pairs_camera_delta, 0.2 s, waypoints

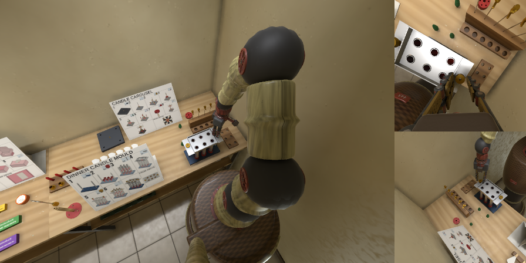R 124 1 955, 0 50 87, 53 -73 42, 34. Base. Camera 1846, 0 -50 -87

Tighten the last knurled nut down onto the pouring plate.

position x=-1 y=-1 z=+0 rotation rx=+0.4 ry=-27.9 rz=-48.8
